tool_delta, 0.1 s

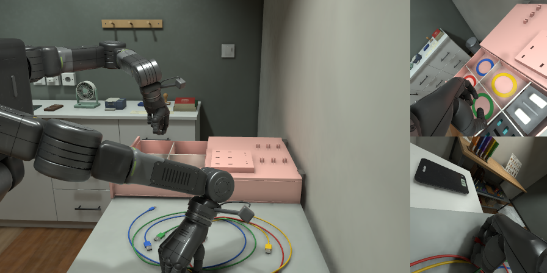R -41 525 602, -1 100 -1, -65 -1 -76, 7, tips 17 31 107, 18 63 107, 6 43 74, -10 40 66, -22 39 60. L -149 359 1116, -6 97 -25, -21 -26 -94, 11, tips 17 -29 106, 17 -66 108, 6 -43 74, -10 -40 66, -22 -39 59. Base. Camera 1324, 0 31 95, 100 0 0

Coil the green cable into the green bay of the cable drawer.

R500500505500500500501t500500500m500500500r500500500l501500500 L500500500500500500499t500499499i500500500m500500499r500500499l500500499
